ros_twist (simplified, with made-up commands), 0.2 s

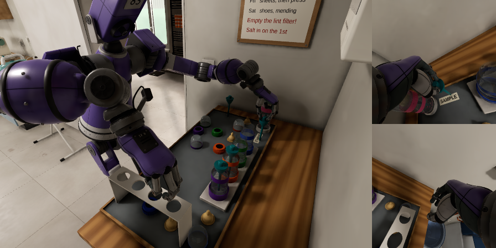R 528 -317 1144, 0 0 -100, 99 -17 0, 28, tips 15 26 124, 24 68 125, 6 68 125, -10 40 66. L 604 311 1024, 0 0 -100, -99 -13 0, 16, tips 15 -31 124, 24 -62 125, 6 -62 125, -10 -40 66. Base. Camera 733 -527 1477, -47 71 -53, 84 54 -2

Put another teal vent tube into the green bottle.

right_twist: {linear: {x: 0.000, y: 0.000, z: 0.000}, angular: {x: 0.00, y: 0.00, z: 0.00}}
right_gripper: {position: 0.027}
right_thumb: {thumb_x: 0.000, thumb_y: 0.000, thumb_z: 0.000}
right_index: {index_x: 0.000, index_y: 0.000, index_z: 0.000}
right_middle: {middle_x: 0.000, middle_y: 0.000, middle_z: 0.000}
right_ring: {ring_x: 0.000, ring_y: 0.000, ring_z: 0.000}
left_twist: {linear: {x: 0.000, y: 0.000, z: 0.000}, angular: {x: 0.00, y: 0.00, z: 0.00}}
left_gripper: {position: 0.011}
left_thumb: {thumb_x: 0.003, thumb_y: -0.018, thumb_z: 0.002}
left_index: {index_x: 0.000, index_y: 0.033, index_z: 0.001}
left_middle: {middle_x: 0.000, middle_y: 0.036, middle_z: -0.003}
left_ring: {ring_x: 0.000, ring_y: 0.000, ring_z: -0.008}
cmd_vel: {linear: {x: 0.000, y: 0.000}, angular: {z: 0.00}}
